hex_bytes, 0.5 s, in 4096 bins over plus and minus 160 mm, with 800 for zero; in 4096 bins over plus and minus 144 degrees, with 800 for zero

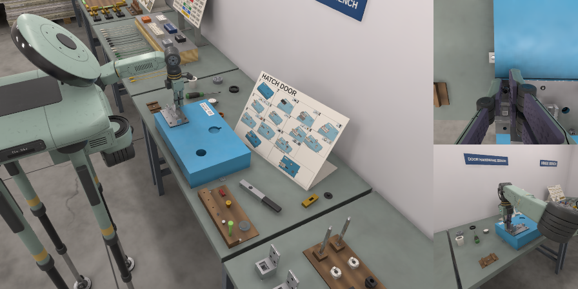R -188 918 1323, 2 100 2, 45 1 -89, 8. Base. Camera 1042, 0 67 74, 100 0 0

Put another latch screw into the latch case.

7FA7FD861800800800F44800800800
